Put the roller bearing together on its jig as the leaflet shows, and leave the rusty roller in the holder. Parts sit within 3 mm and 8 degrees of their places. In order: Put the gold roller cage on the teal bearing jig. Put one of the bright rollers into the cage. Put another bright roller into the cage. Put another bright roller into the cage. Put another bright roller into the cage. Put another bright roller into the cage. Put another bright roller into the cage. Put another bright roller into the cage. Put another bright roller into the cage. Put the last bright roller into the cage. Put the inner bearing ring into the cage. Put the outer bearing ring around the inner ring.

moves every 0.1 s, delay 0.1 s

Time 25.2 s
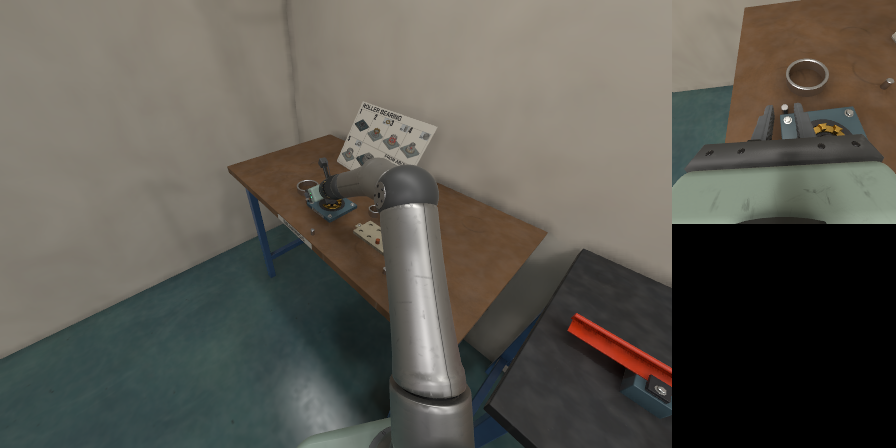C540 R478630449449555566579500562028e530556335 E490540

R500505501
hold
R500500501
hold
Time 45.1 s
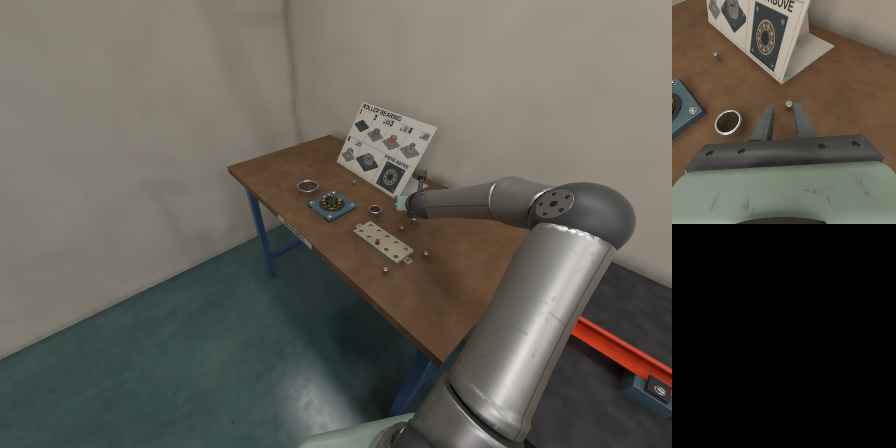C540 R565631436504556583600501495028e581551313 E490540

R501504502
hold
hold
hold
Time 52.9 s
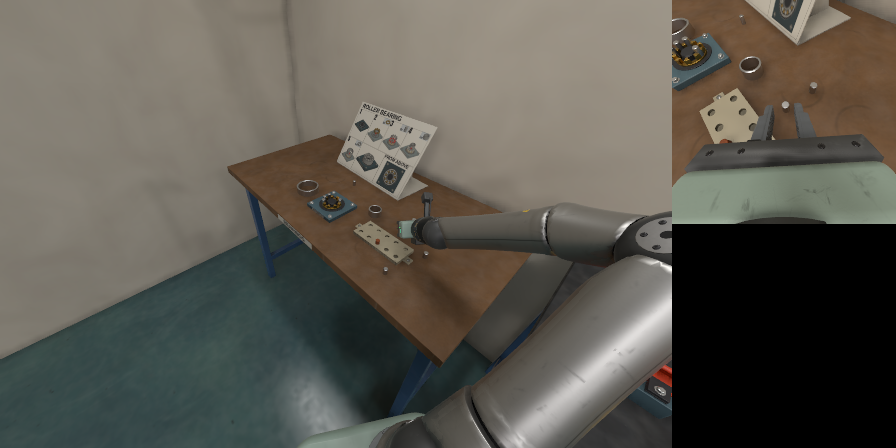C540 R558633408492558581600500510029e591546292 E490540

R499504513
R499508517499500499500
R499511517
R500512512
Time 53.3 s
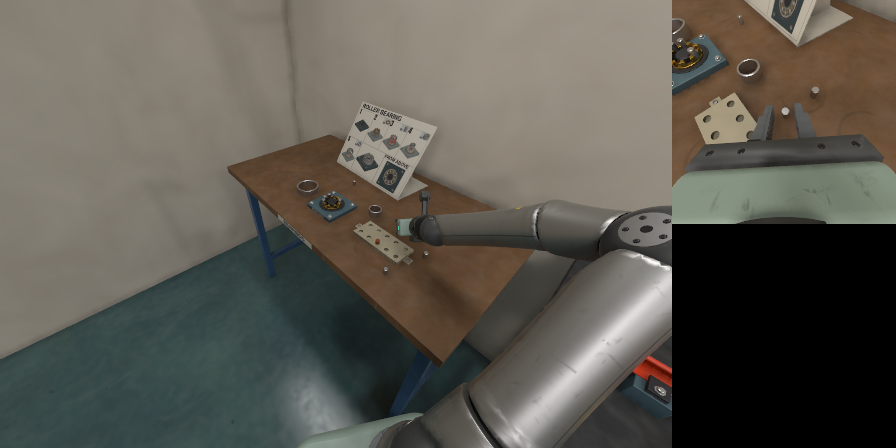C540 R558635413492559580600500510029e590549299 E490540

R501511504500501500500
R500507500
hold
hold
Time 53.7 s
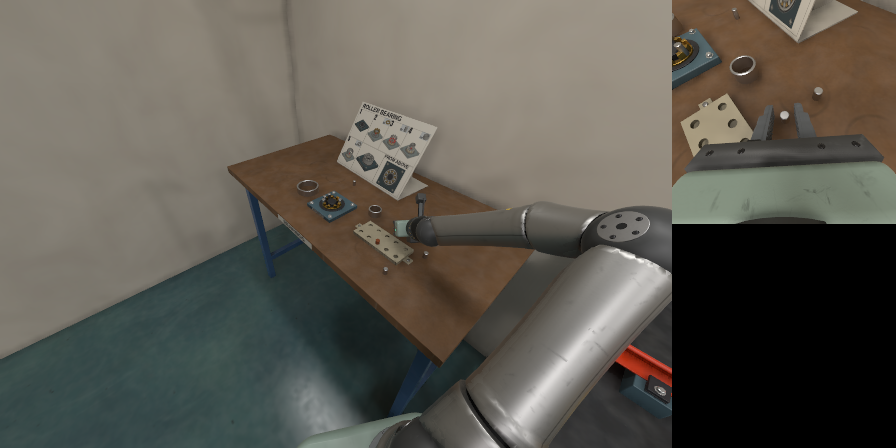C540 R558640415493559580600500509029e592551301 E490540

R500499500500500500472
hold
R500500500
hold
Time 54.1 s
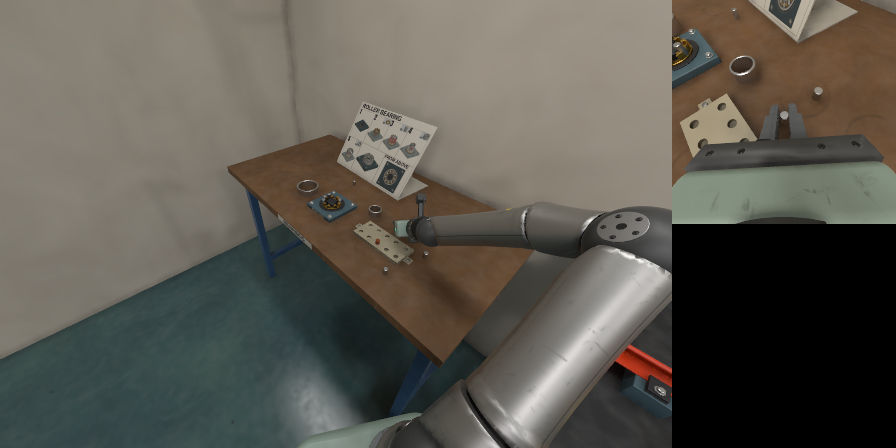C540 R558639415493559580600500509013e592551301 E490540

R500499500
R500492500
R499483500
R495474501
R490470505
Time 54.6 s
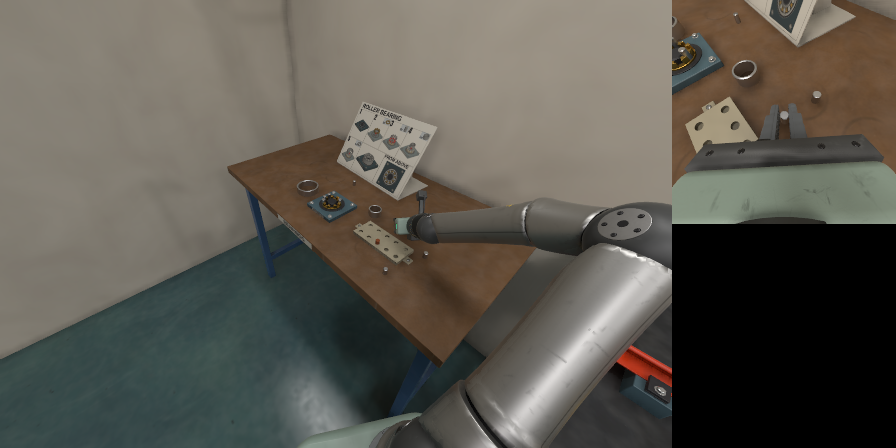C540 R558634415493559580600500509013e586545299 E490540

R477478510500499500500
R464490515500498500500
R456498519500498500500
R453500521500498500500
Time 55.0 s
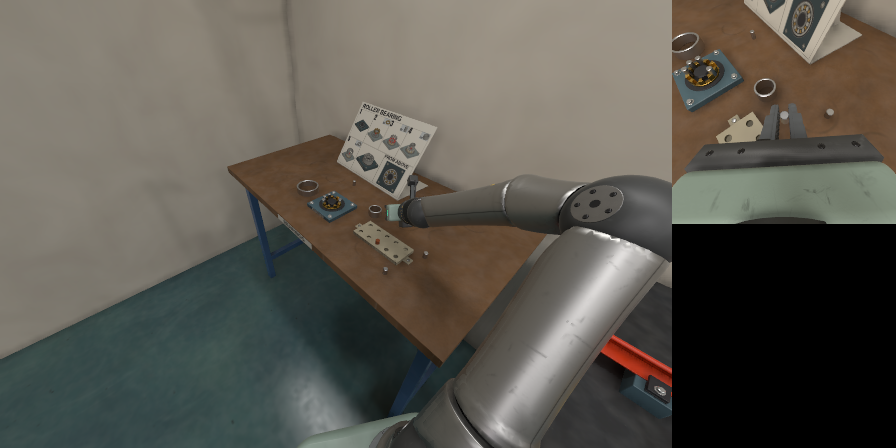C540 R545626421491559580599500511013e574541305 E490540

R451500521500498500500
R451500520500498500500e475506525
R451500520501498500500e475508525
R452500521501498500500e473508524
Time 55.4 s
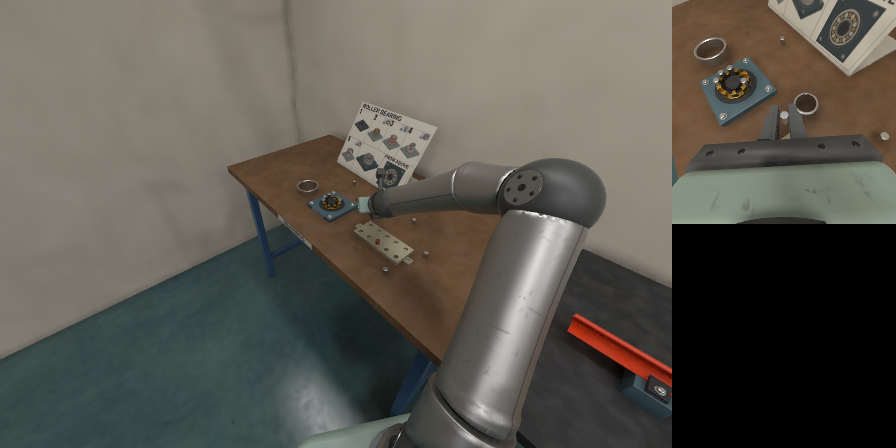C540 R524626430488559580599500514013e562543316 E490540

R451500521500498500500e472510523
R452500520500498500500e472512522
R455500519500498500500e475513521
R462501517
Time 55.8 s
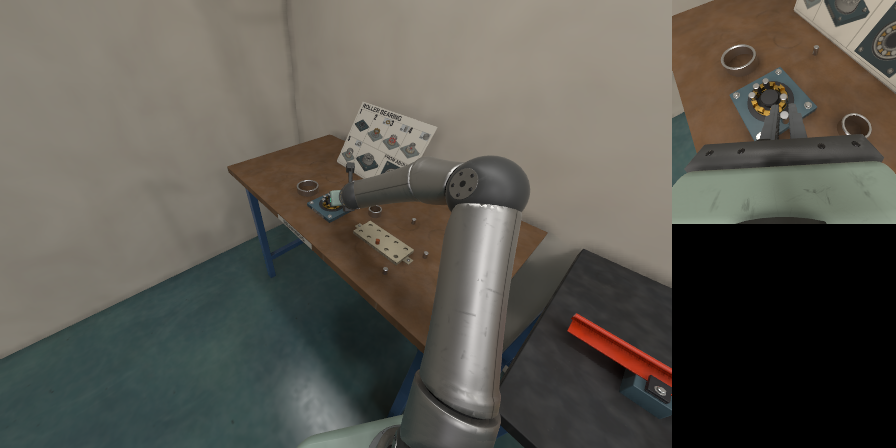C540 R502627439486559579598500518013e549548326 E490540

R475506513500499500500
R488509508
R496506505
R498503502
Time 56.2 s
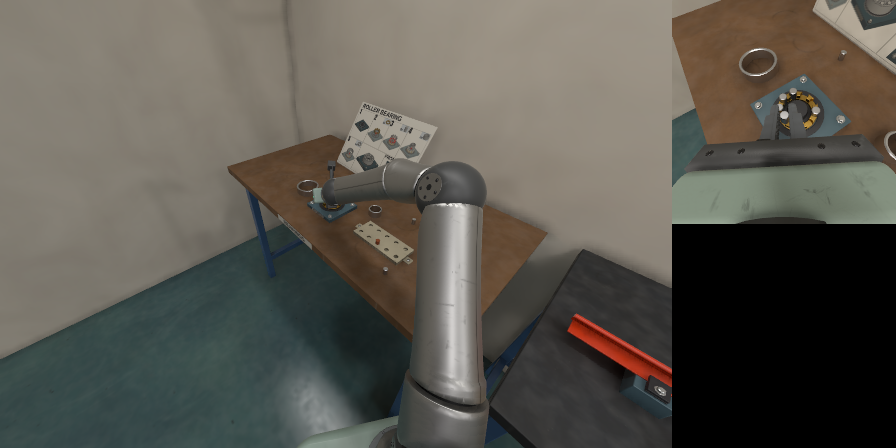C540 R492629444485559579598500519013e545552331 E490540

R499502501
hold
hold
hold
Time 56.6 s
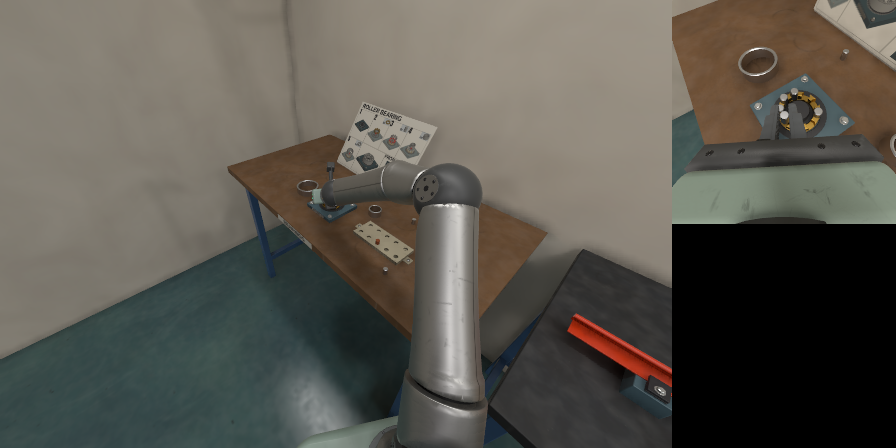C540 R492630445485559579598500519013e545553332 E490540

R500504500
R500507500501500500500
R501509500
R501509500500500500510
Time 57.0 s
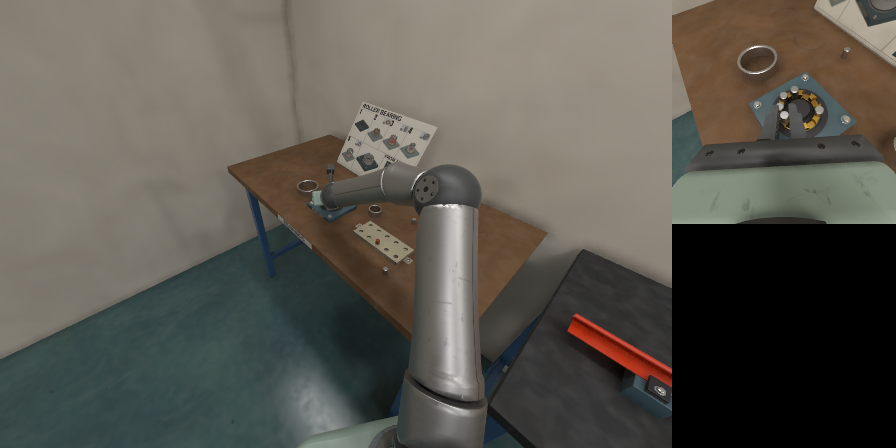C540 R492633445485558580598500519013e546554333 E490540

R500505500500500500504
R500500500
R500492500
R501486499500500500511
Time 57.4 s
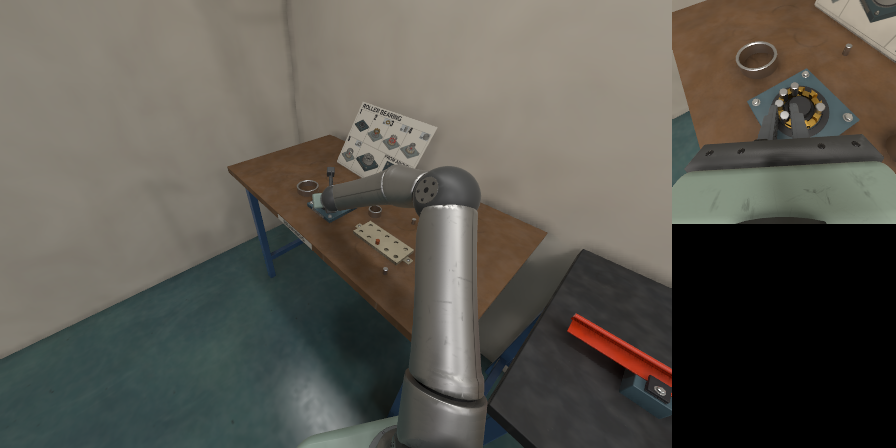C540 R492634445485559580598500519017e546555333 E490540

R505484494500501500500
R512486489500502500500
R523492480499504500500
R532498472499506500500e518483478
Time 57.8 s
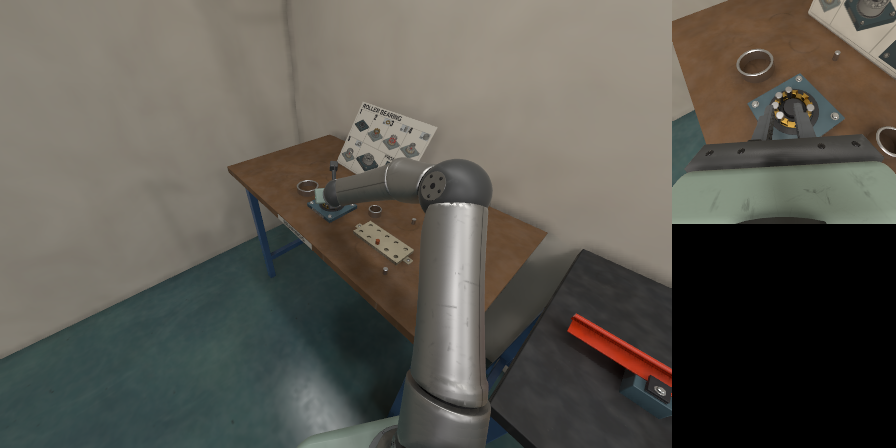C540 R498627440488559580599500515028e547548326 E490540

R536501467500506500500
R537502466500506500500
R537502466499507500500
R538502466499507500500
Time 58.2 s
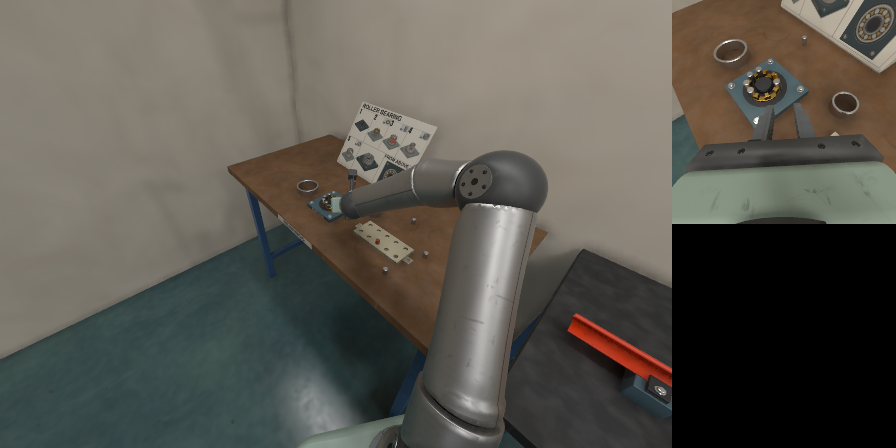C540 R512627426495559581600500507028e554542318 E490540

R538502465499507500500
R538501465499507500500
R538501466499507500500
R538502466499507500500e508487471
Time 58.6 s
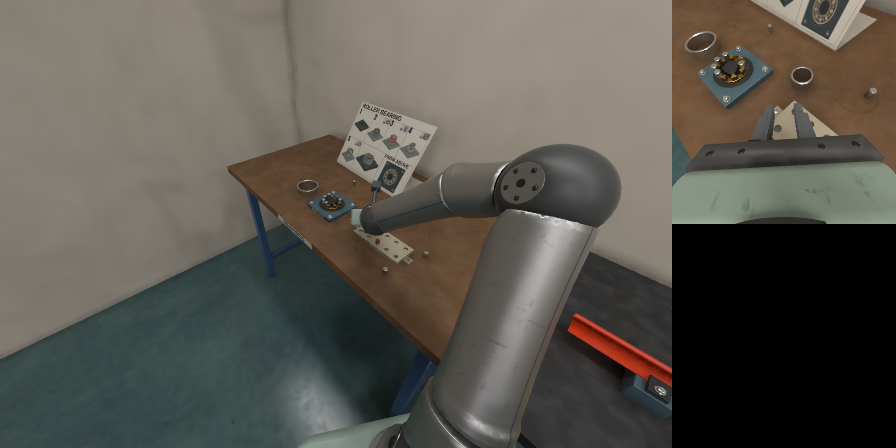C540 R531628409504560580600500495028e559533301 E490540

R538502466499507500500
R538501466499507500500
R537502465499507500500
R538502465499507500500
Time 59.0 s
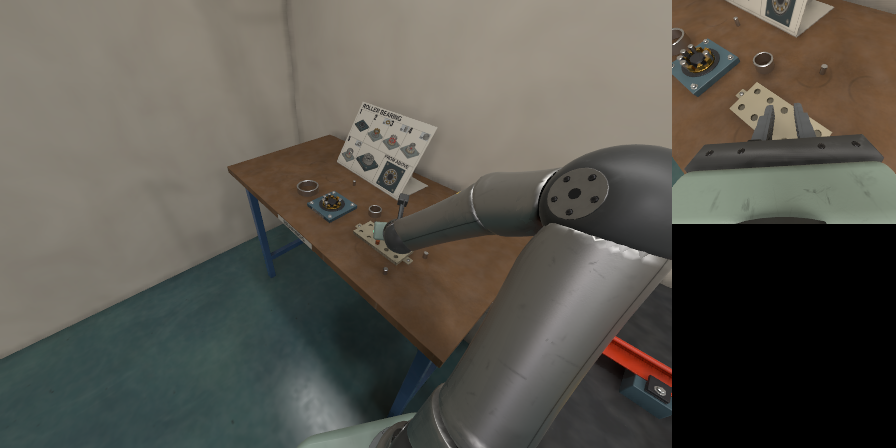C540 R548629393513561579599500484028e560528288 E490540

R538501466499506500500
R537501466499506500500
R532503471500506500500e500496478
R525504478500505500500e509500484
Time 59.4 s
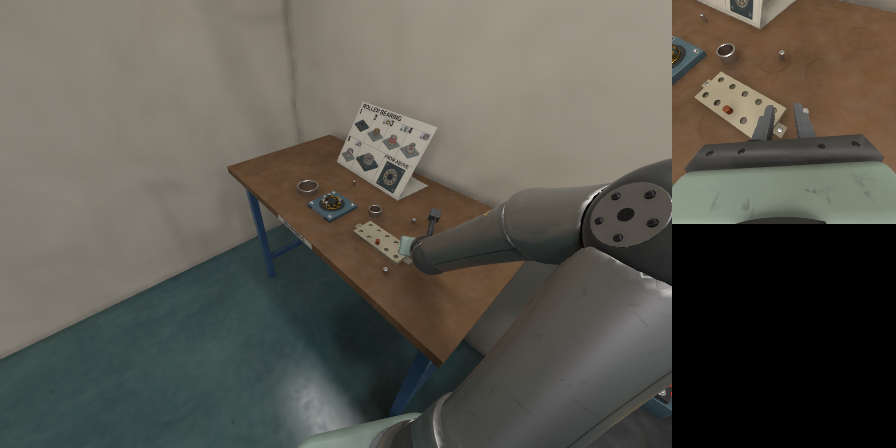C540 R564629379520561577597500475028e559524276 E490540

R516507489e515503494
R508509499e516506504
R503508502e511505507
R500504501500501500500e506502505
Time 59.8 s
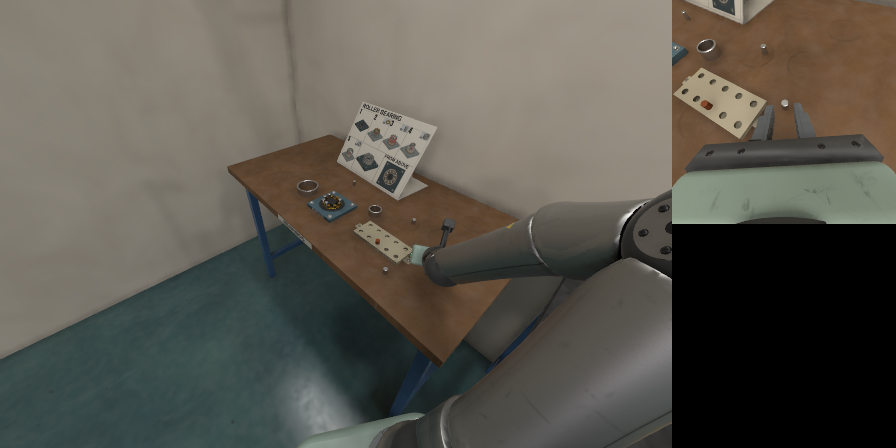C540 R569632376521561576596500473028e565526275 E490540

Re502501502
hold
hold
hold
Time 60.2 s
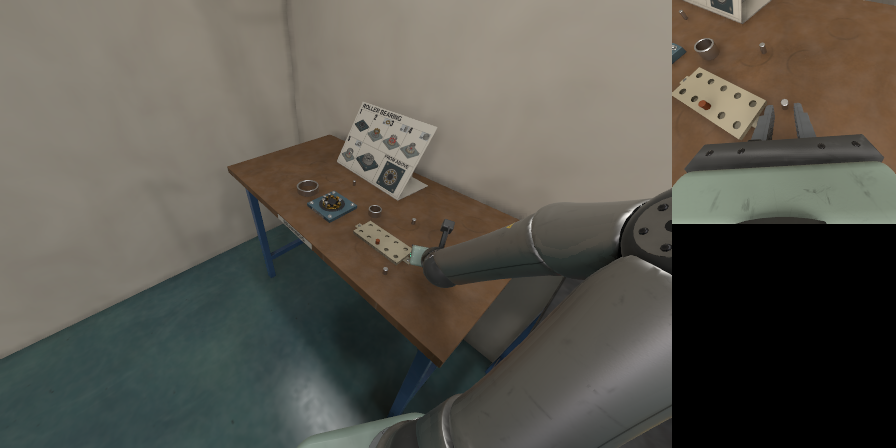C540 R569633377522561576596500472028e566526276 E490540

R502502507
R504504513
R506508518499500500500
R506511518
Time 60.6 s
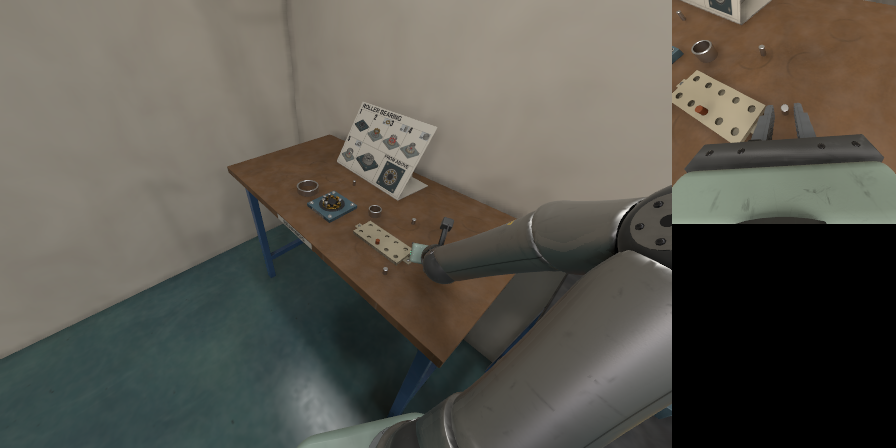C540 R570635382522562576596500472028e570529281 E490540

R504513512
R501512504
R500507500
hold
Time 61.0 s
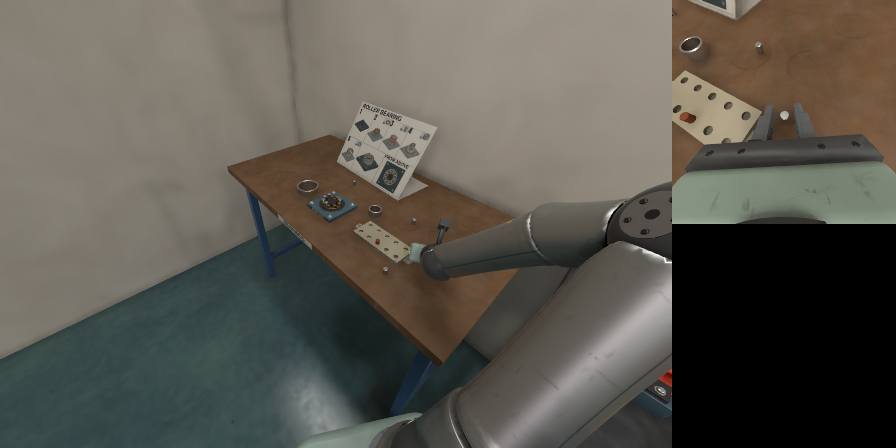C540 R571640385522562575596500472028e576533286 E490540

hold
R500500500500500499472
hold
R500500500500500500500
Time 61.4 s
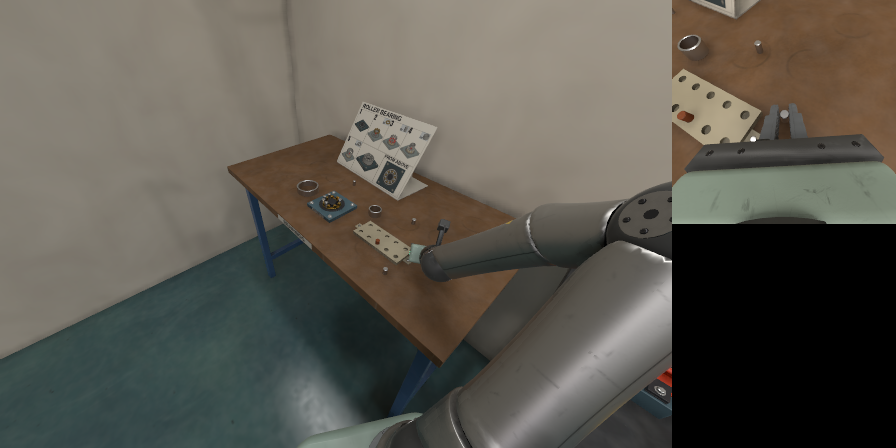C540 R571640385523562575596499472013e576533286 E490540

hold
R500498500
R500492501
R499484501
R496475502500499500500
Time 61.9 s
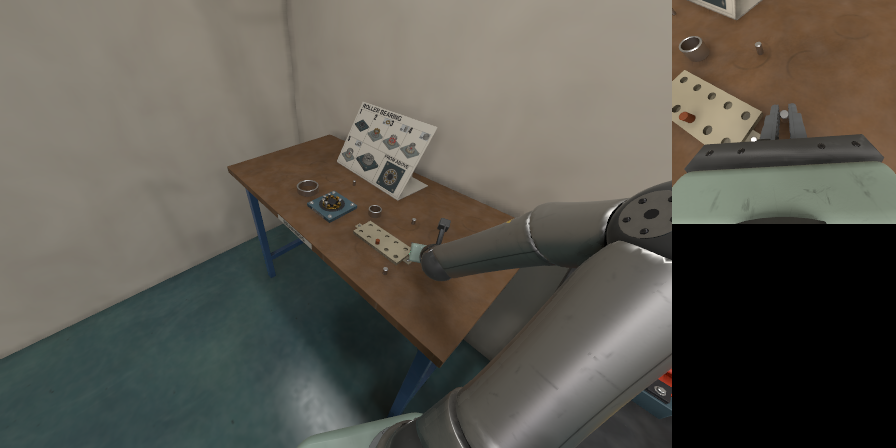C540 R571638385522562575596500472013e574532285 E490540

R492470506500498500500
R482478514500495500500
R472489523500492500500
R465496529500489500500
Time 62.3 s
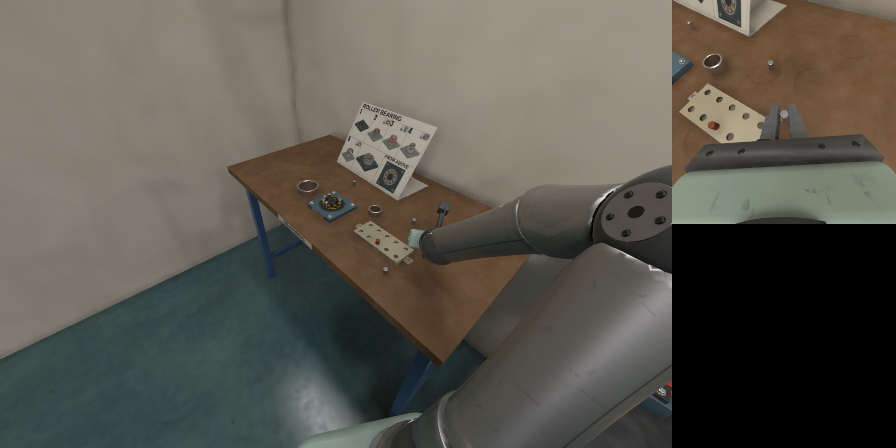C540 R565627389518562577597499477013e562527282 E490540

R459499532500488500500
R458501533500488500500
R458501532500488500500
R459500531500488501500
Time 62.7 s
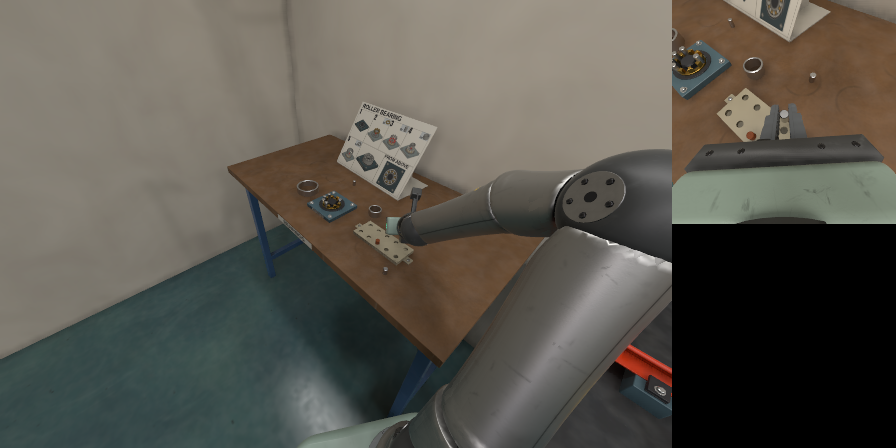C540 R547627404504562578600499495013e563531294 E490540

R459499532500488501500
R459500532501488500500
R458500532501488500500
R459500531500488500500
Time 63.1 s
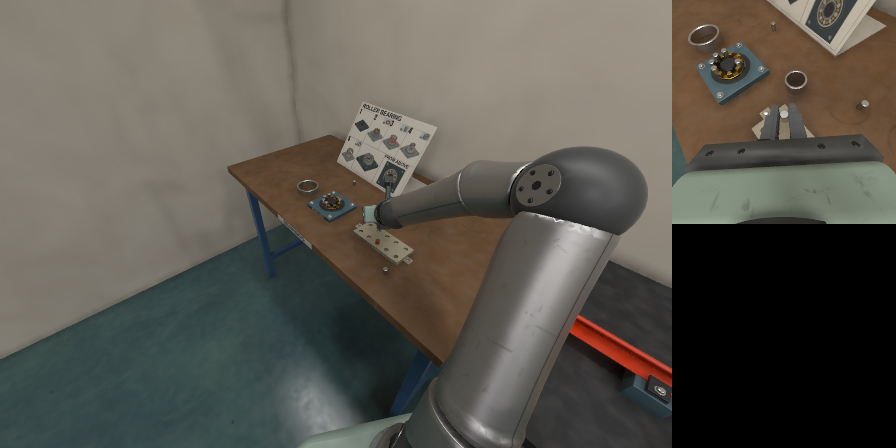C540 R529627418489562578599500514013e560536307 E490540

R459500531500488500500
R459499531500488500500
R459500531500488500500
R461500529501489500500
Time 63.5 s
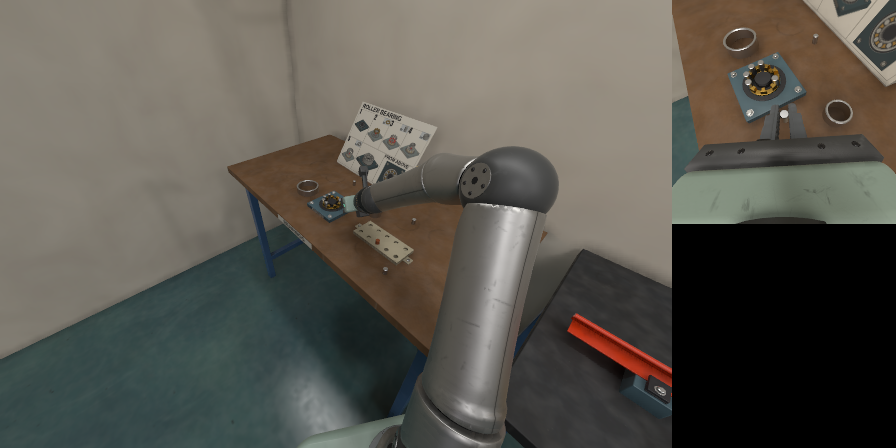C540 R510627432475562574595500533013e547541319 E490540

R468502525500491500500
R479505517500494500500
R489508510
R497507505
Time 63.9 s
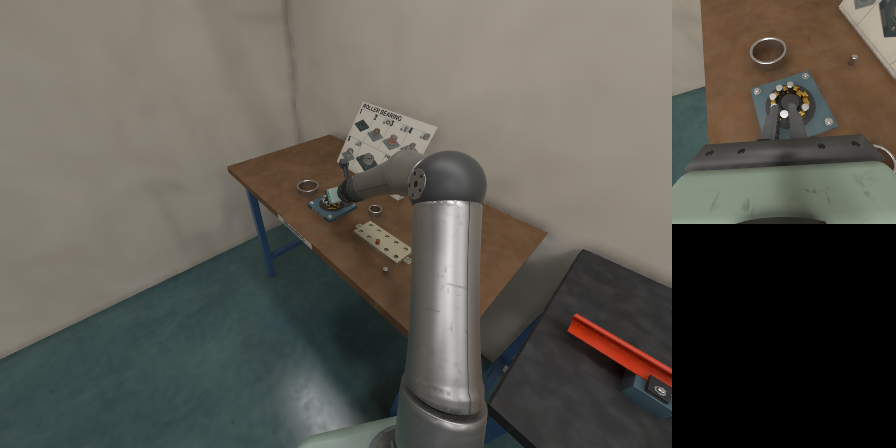C540 R498629441466562571590499543013e540546326 E490540

R499504502
R500502501500499500500
hold
hold
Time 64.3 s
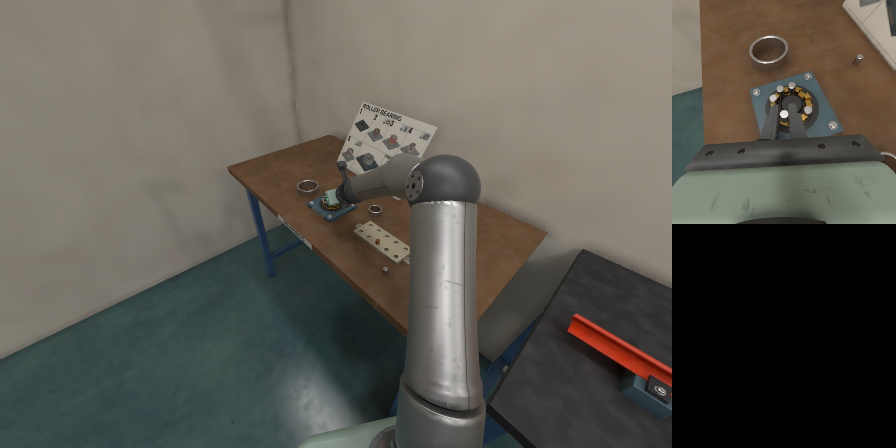C540 R497630443466562571590500544013e540547327 E490540

hold
hold
R500504499500500501500
R500508499
R500509500
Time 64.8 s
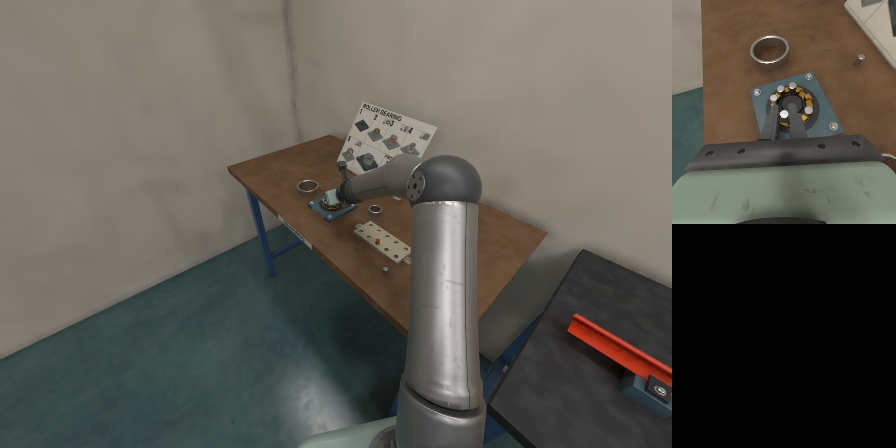C540 R497632442465562571590500544013e543549328 E490540

R499508500500500500510
R500504500500500500505
hold
hold
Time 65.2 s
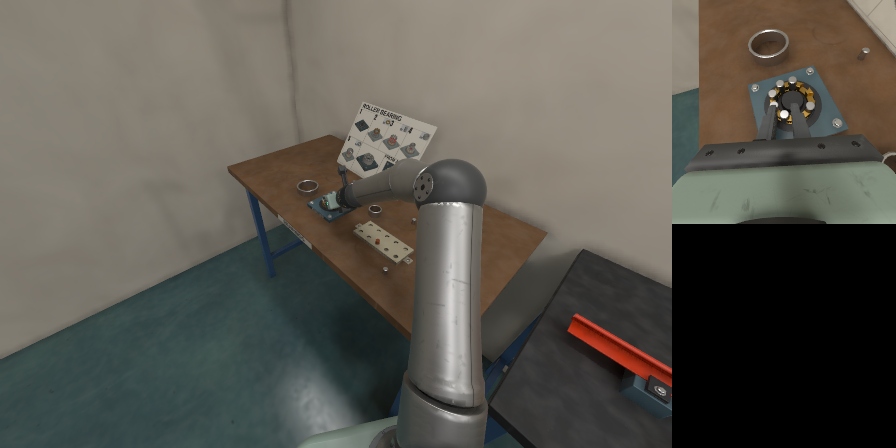C540 R497634442465562571590500544018e544550329 E490540

R500499500
R500492500
R501485499500500500511
R503484493
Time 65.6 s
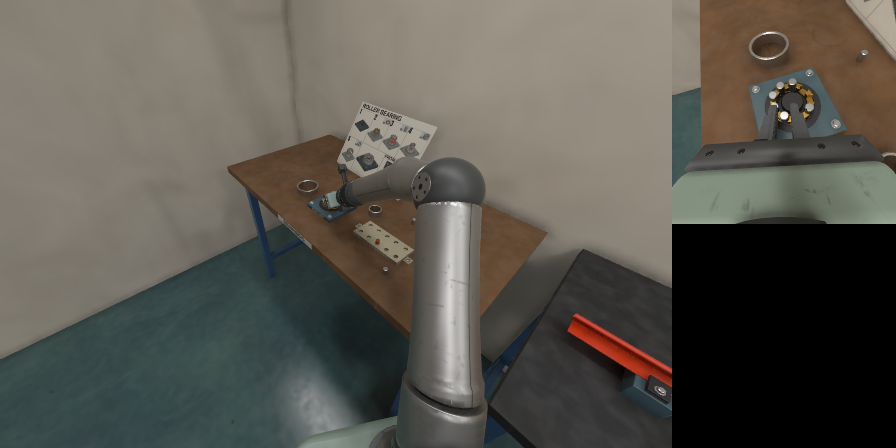C540 R497631442465562571590500544019e542548327 E490540

R508487484
R516493472500499500500
R522499462500498500500
R525501457499498500500
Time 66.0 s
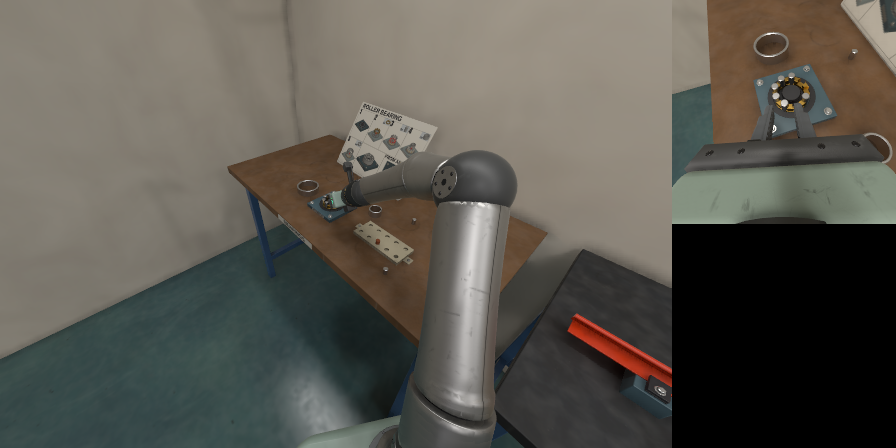C540 R504627430464562570589500545029e553542319 E490540

R523500454499498500500
R523501454500497500500
R525502455500497500500
R524502455499498500500
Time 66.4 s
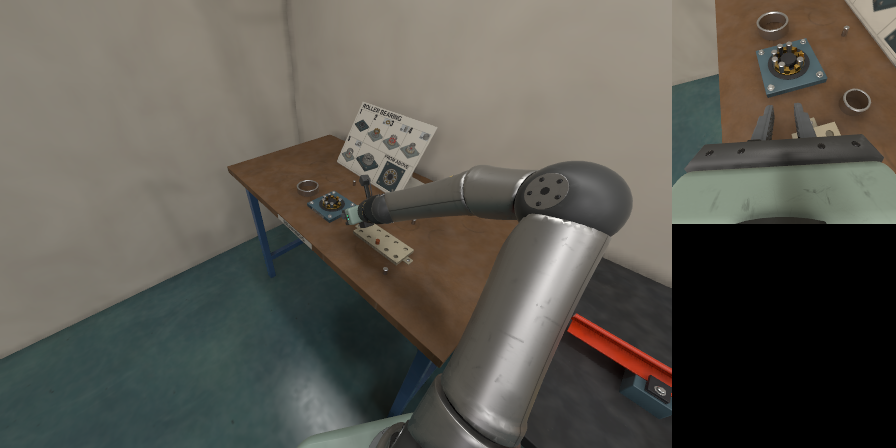C540 R514628410462562569588500548029e574541305 E490540

R523502454499498500500
R525502454499497500500
R525502455499497500500
R524502454
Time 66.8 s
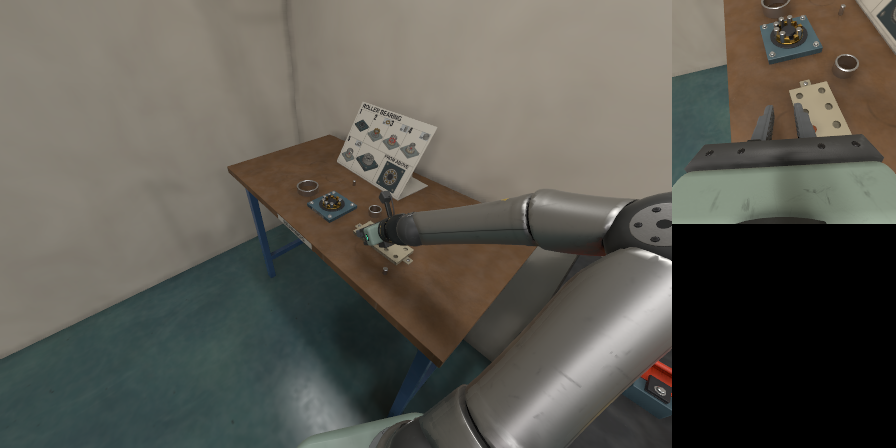C540 R525628390460563567586500551029e586539286 E490540

R524502454499498500500
R524501455499497500500
R524502456499497500500
R521503462499498500500
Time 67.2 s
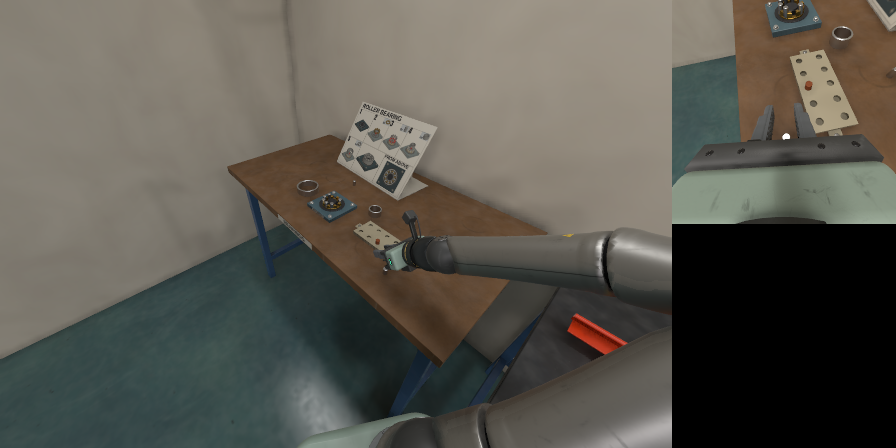C540 R535629372459564565585500553029e591539270 E490540

R515503470
R508507484500499500500
R502510496500499500500
R499508501
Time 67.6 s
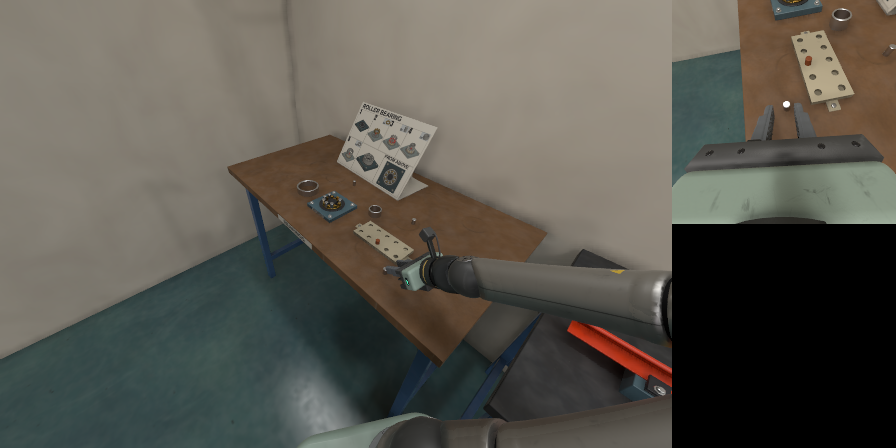C540 R540632361458564564584500555029e594541257 E490540

R499503500
R500501500
hold
hold
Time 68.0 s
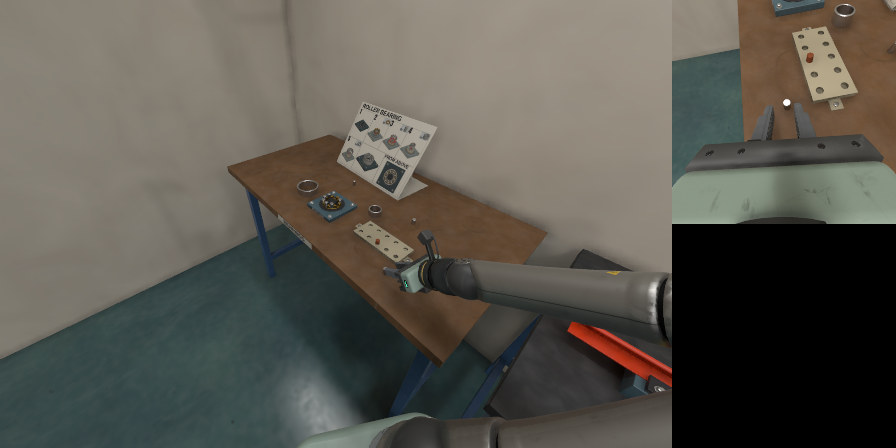C540 R540633362458564564583500555029e595541258 E490540

R498502506
R495505512
R493508516
R492511516
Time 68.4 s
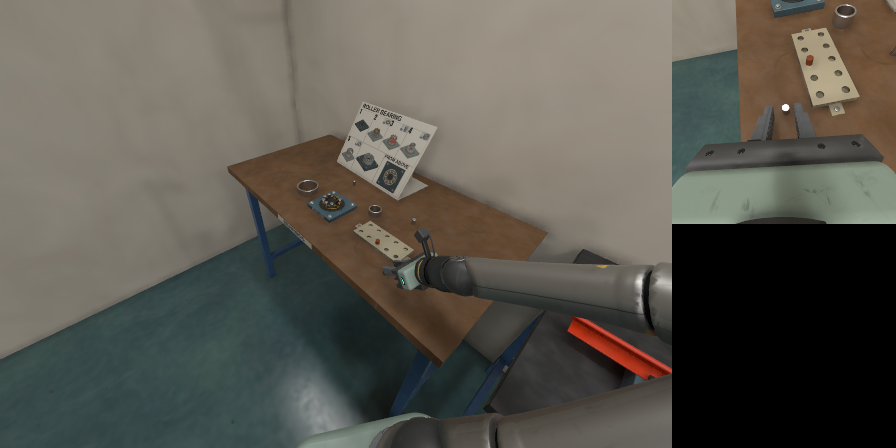C540 R538635366458564564583500555029e597543264 E490540

R495513510
R499512503
R500507500
hold
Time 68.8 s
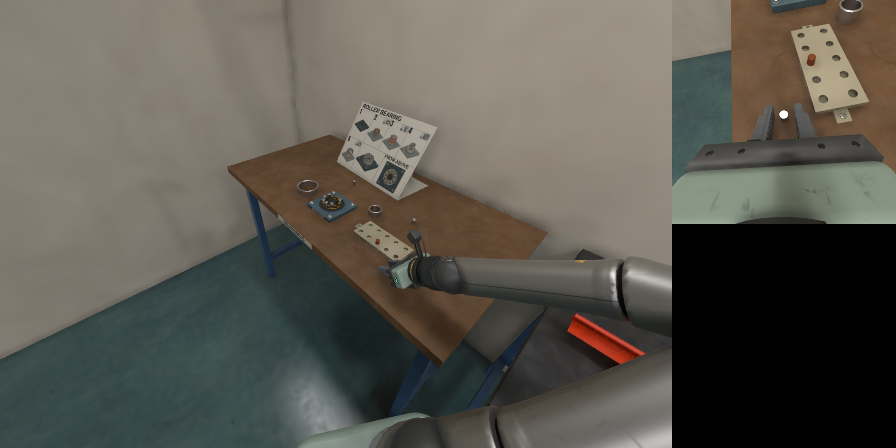C540 R537640369458564564584500555029e602548270 E490540

hold
R500500500500500500472
hold
hold
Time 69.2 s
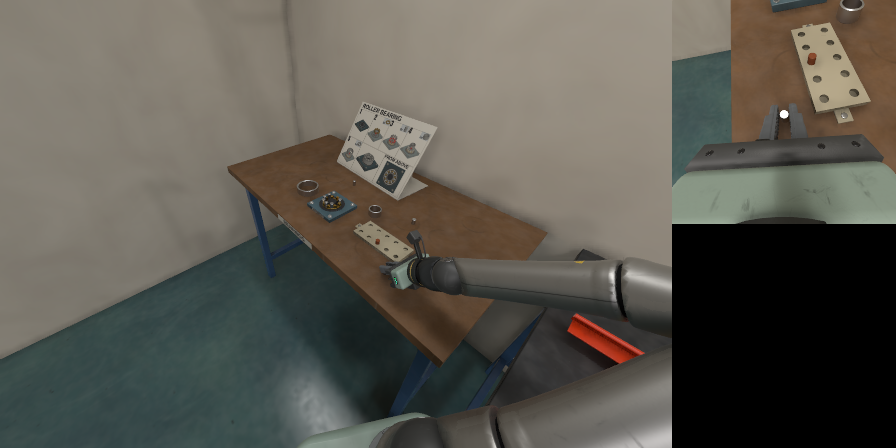C540 R537640369458564564583500555013e602549270 E490540

hold
R500498500
R500491500
R500482500
R498474504500499500500
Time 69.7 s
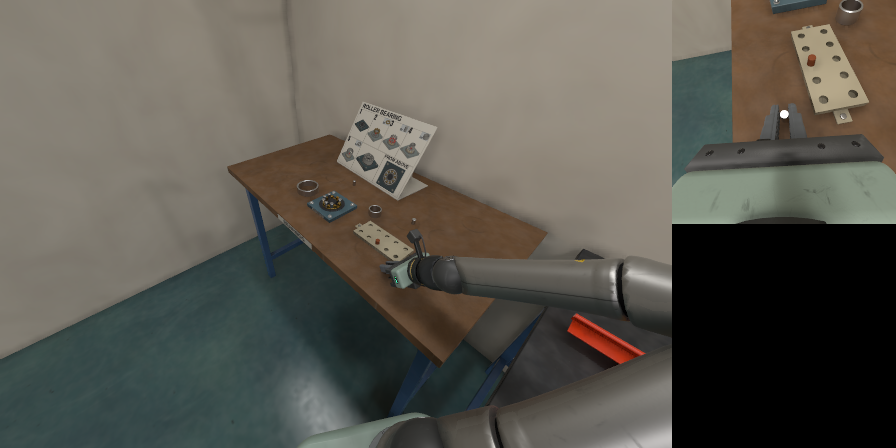C540 R537638369458564564584500555013e600547269 E490540

R496470511500498500500
R490479524500498500500
R485491537500497500500
R482497546500496500500
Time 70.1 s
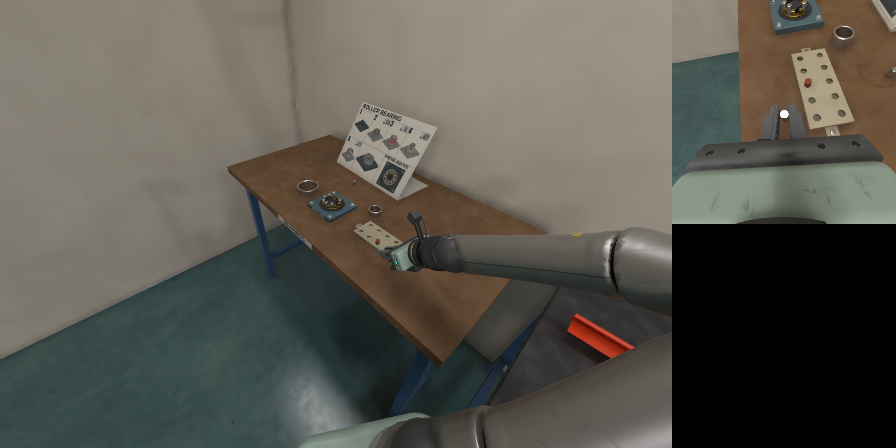C540 R533627377456564563582500557013e586536274 E490540

R480499547500495500500
R480500549501495500500
R481500550501495500500
R480500549500496500500
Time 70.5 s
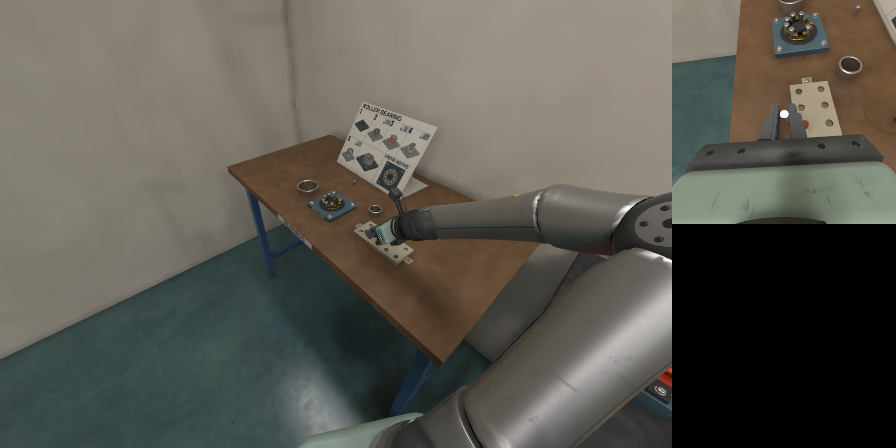C540 R525626398451564559577500564013e578538296 E490540

R480501549500496500500
R481501549500496500500
R481501549500496499500e470514541
R480500549501495499500e467516540
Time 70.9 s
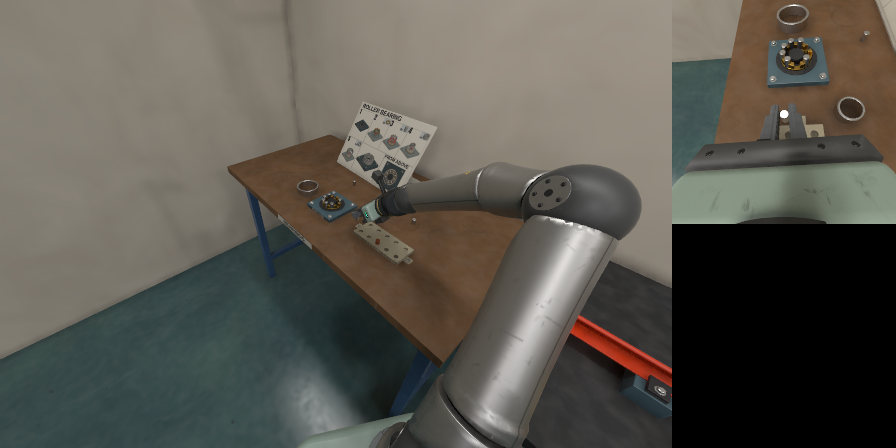C540 R516626420447564555572501569013e566544315 E490540

R480501549501495500500e467521539
R481501550500496500500e470526539
R480501549500496500500e469531538
R482502546501496500500e470534535
